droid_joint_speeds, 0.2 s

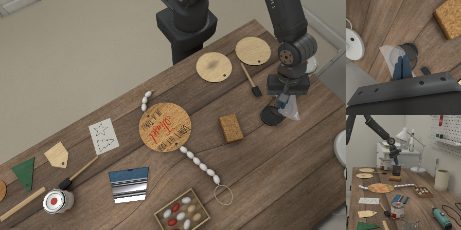R joints -1 29 100 -2 33 -136, 562 0 114, 31 -2 -95, -64 -74 -20, 2. Camera 637 -449 811, -33 16 -93, 54 84 -5

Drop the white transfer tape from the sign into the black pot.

[0.03, 0.15, -0.15, 0.14, 0.24, -0.17, 0.96]
